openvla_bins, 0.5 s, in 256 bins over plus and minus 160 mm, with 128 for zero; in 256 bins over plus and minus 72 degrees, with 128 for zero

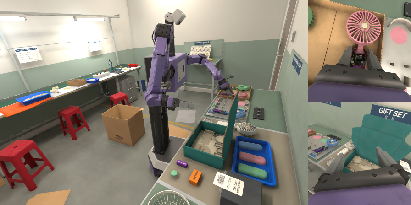R 193 13 782, 98 17 -11, -13 9 -99, 94. L 688 -73 1312, 59 81 -1, -56 40 -73, 45. Base. Camera 574, -11 -90 -41

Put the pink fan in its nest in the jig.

128 128 128 128 128 128 255 111 93 88 128 128 128 95 128 128 128
